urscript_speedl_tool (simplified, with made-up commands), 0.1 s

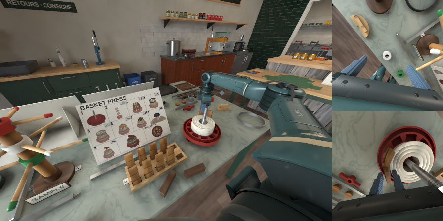R 225 391 577, 0 100 0, -9 0 -100, 26. L -501 275 -24, 1 100 0, 29 0 96, 110. Base. Camera 529, 0 57 82, 100 0 0

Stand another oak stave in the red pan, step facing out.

right: speedl(in_tool([0.000, 0.000, -0.104, 0.00, 0.00, 0.00]), a=5)
right: rq_move(196)
left: speedl(in_tool([0.000, 0.000, 0.000, 0.00, 0.00, 0.00]), a=5)
left: rq_move(0)
set_base([0.000, 0.000, 0.00])
